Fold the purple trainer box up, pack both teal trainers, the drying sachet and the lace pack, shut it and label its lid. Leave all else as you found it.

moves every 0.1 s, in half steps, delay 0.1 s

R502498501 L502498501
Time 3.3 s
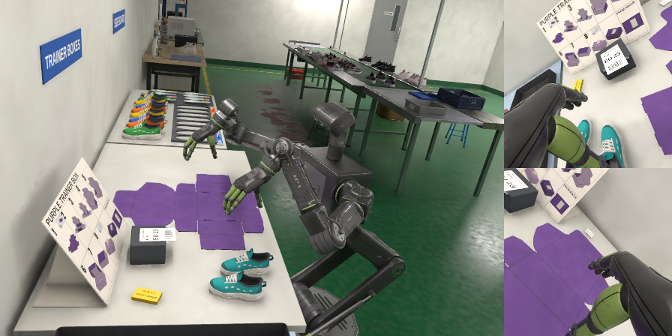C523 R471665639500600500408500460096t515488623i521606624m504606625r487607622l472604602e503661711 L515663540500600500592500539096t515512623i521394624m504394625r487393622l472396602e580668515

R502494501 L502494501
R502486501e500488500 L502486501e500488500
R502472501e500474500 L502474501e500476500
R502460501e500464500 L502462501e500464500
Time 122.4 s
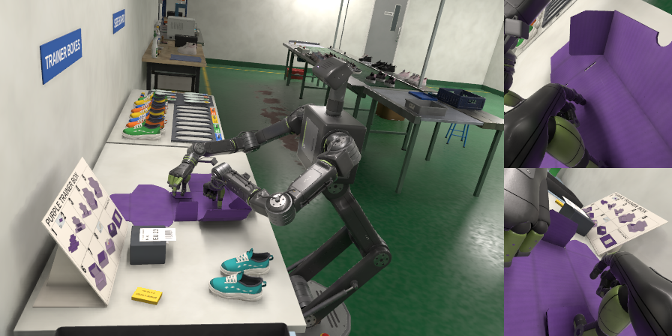C523 R451708634487591462470459414038t515511615i515584616m506543574r490540566l478539559e520673721 L490713631498600501528502404071t515513622i515399625m506457574r490459566l479461560e547669552

Rt501499500
Rt501498501
hold
Rt501497501
R503510496t502497501
hold
hold
Rt502497502
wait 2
Rt502497502
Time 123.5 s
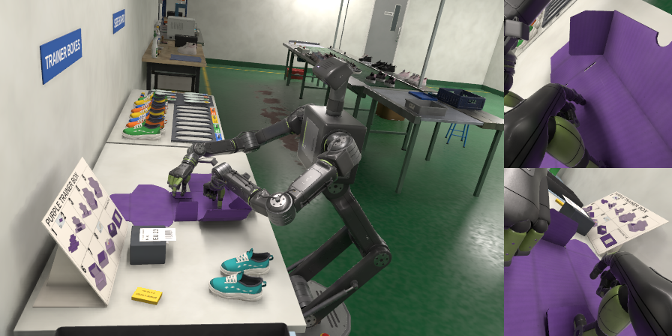C523 R451709634487591462470460413039t515510615i515584616m506543574r490540566l478539559e520673721 L490713631498600501528502404071t515513622i515399625m506457574r490459566l479461560e547669552

Rt502496502
Li503510503
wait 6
Rt503496501
hold
hold
Rt502495501
hold
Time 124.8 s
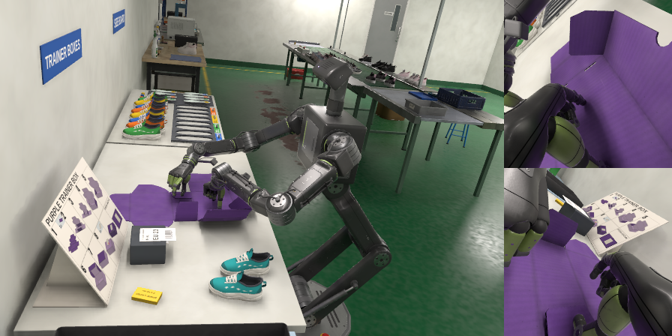C523 R451708634486592462470460413039t515510616i515584616m506543574r490540566l478539559e520673721 L490713631498600501528502404070t515513622i515399625m506457574r490459566l479461560e547669552

hold
Rt502495500
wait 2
Rt503496501
hold
Rt503497501
R502498502498498498500 Li503509502
R495468507498494498500
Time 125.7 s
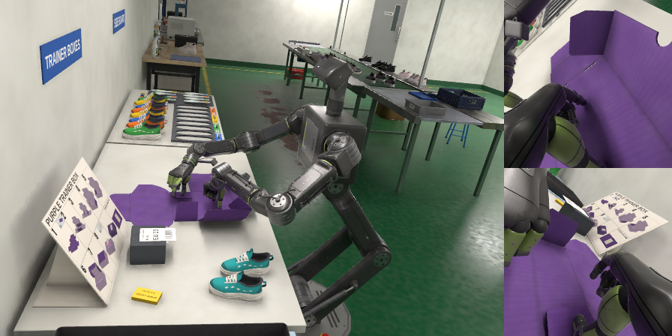C523 R451709633486591462471460413040t515509615i515584616m506543574r490540566l478539559e520673720 L490713631498600501528502404070t515513622i515399625m506457574r490459566l479461560e547669552

R486436514500492500500t502498500i500499499
R484420522500492500500t500500499
R498432536502490498500t498505497i500498498 Li502510502
R518450562506490499500t498510499i501493499m500500499r500500499
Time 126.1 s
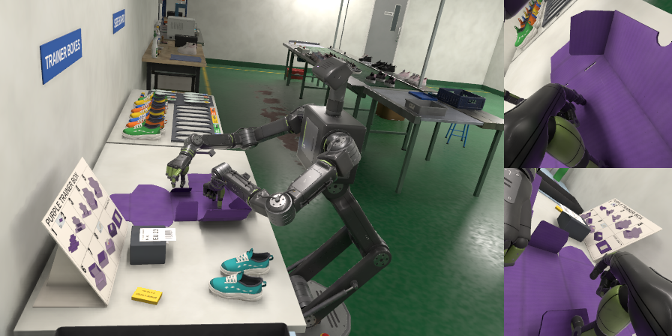C523 R449698636489592461475460412041t517507615i515584616m506543574r490540566l478539559e517668722 L490713631498600501528502404070t515513622i516399625m506457574r490459566l479461560e547669552

R535466581509488497500t499516498i501487498m500500497r500500497l501500497e515478571
R542476590511488498500t500504494i501497493m500500501r500500501l501500500
R538486591511490498500t500501499i500500499m500500501r500500501
R533500593511490496500t499493498i499506497l500500502
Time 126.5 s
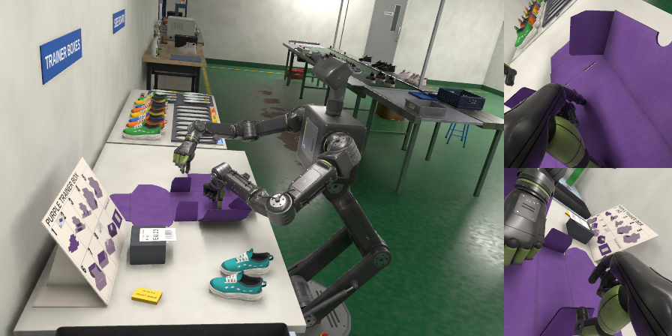C523 R455689653493594466482465408023t516520611i516573612m506543573r490540564l479539558e520663735 L490713631498600501528502404070t515513622i516399625m506457574r490459566l479461560e547669552

R527514596509490495500t500500501i500499499
R520524597507492497500t501510498i502490496m500500497r500501498l500500498
R517534596506492499500t500500499i500500499m500500501r500500501l500499500
R513536593508492499500t500498497i499504499m500500501r500500501l500500501
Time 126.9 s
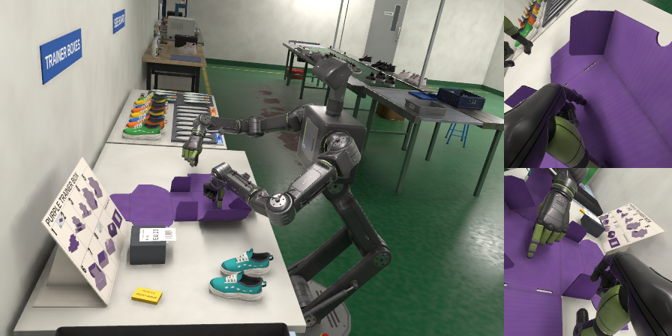C523 R461692674496596472487472405024t516519610i516573609m506544573r490540565l479539559e527662747 L490713631498600501528502404070t515513622i516399625m506457574r490459566l479461560e547669552

R513536593508494499500t500495497i499505499l500500501e526490537
R513534591507494497500e525488533
R514538585507494497500
R513544571506494499500
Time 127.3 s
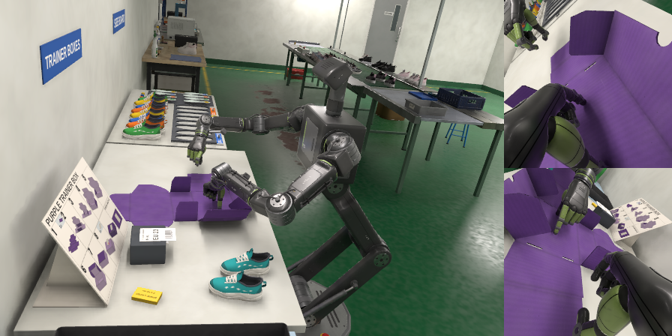C523 R464700695498597476492476403028t516517607i516577607m506543574r490540566l479539560e533661755 L490713631498600501528502404070t515513622i516399625m506457574r490459566l479461560e547669552

R508552550
R502556523
R501548504
R500524498
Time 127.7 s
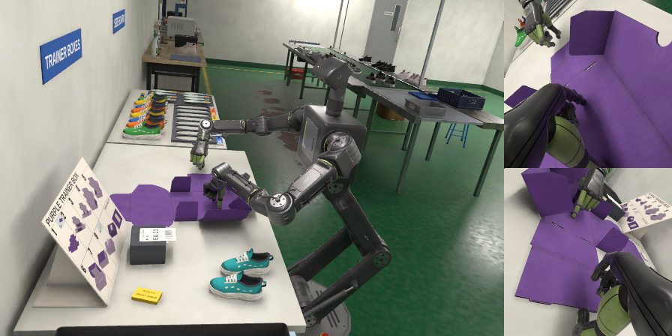C523 R466711706499598479495478402028t516517607i516577607m506543574r490540566l479539560e536663757 L490713631498600501528502404070t515513622i516399625m506457574r490459566l479461560e547669552

R500504498502500500500
hold
R500498498
hold
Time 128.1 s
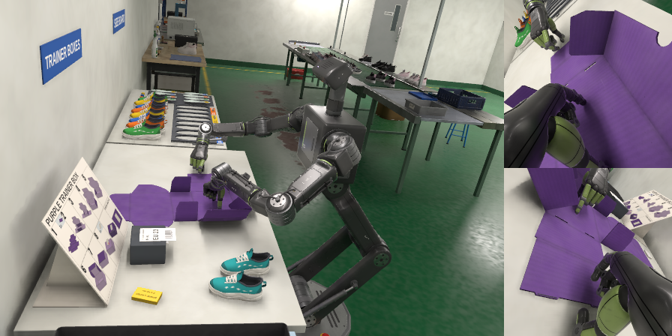C523 R466714706499598479495479402028t516517607i516577607m506543574r490540566l479539560e536664756 L490713631498600501528502404070t515513622i516399625m506457574r490459566l479461560e547669552

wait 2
R500500498
R500502498
R500506498
R500508498
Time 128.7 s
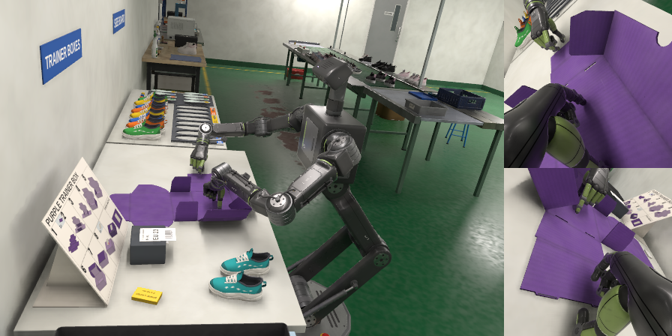C523 R466715706499598479495479402028t516517607i516577607m506543574r490540566l479539560e536664756 L490713631498600501528502404070t515513622i516399625m506457574r490459566l479461560e547669552

R500506498
R500506498 Li502510503
R500498498
R500498498 Li502509502
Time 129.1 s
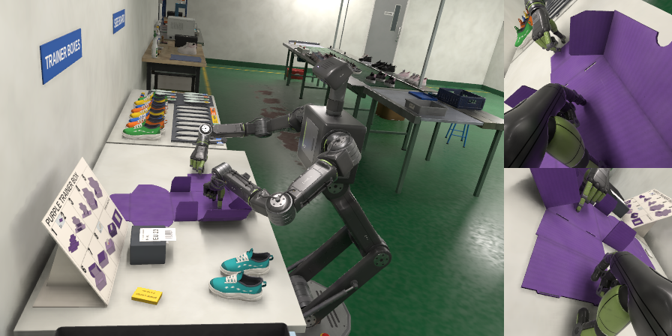C523 R466716706499598479494479402028t516517607i516577607m506543574r490540566l479539560e536665756 L490713631498600501528502404070t515513622i515399625m506457574r490459566l479461560e547669552

hold
hold
Li502508502
hold
Li502509502
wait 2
R505498483
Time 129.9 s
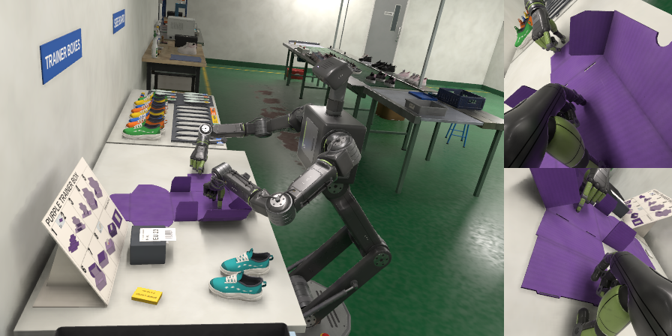C523 R466716706499598479495479402028t516517607i516577607m506543574r490540566l479539560e536665756 L490713631498600501528502404070t515513622i515399625m506457574r490459566l479461560e547669552

R507498471
R506500477
hold
hold
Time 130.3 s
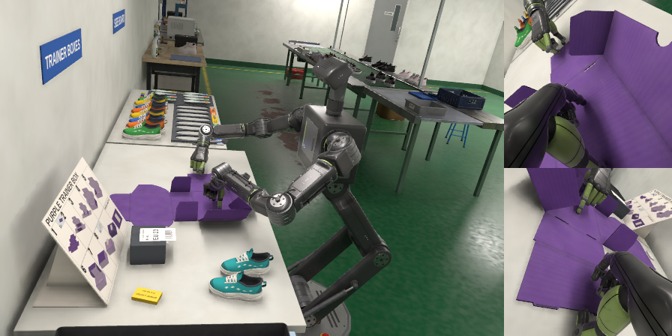C523 R467716703499598480495480402029t516516607i516577607m506543574r490540566l479539560e536665755 L490713631498600501528502404070t515513622i515399625m506457574r490459566l479461560e547669552

hold
hold
Rt501502499
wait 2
R501498492
R502496490
R502492490
R502486490
R502478488
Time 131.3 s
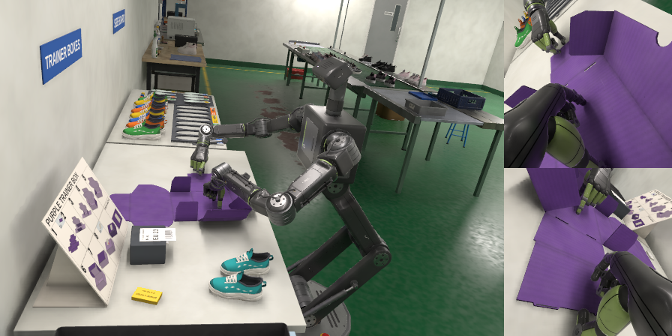C523 R467715703499598480495480402029t516516607i516577607m506543574r490540566l479539560e536665756 L490713631498600501528502404070t515513622i515399625m506457574r490459566l479461560e547669552

R504470487 Li502509502
R505464483
R506460479t502503499
R507456473498500500500
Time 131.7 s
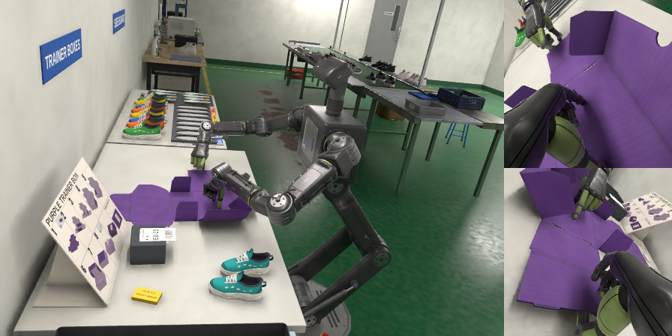C523 R467710702499598480495480402029t515516607i516577607m506543574r490540566l479539560e537663757 L490713631498600501528502404070t515514622i515399625m506457574r490459566l479461560e547669552

R508456467
R510462461
R510470467
R501486494
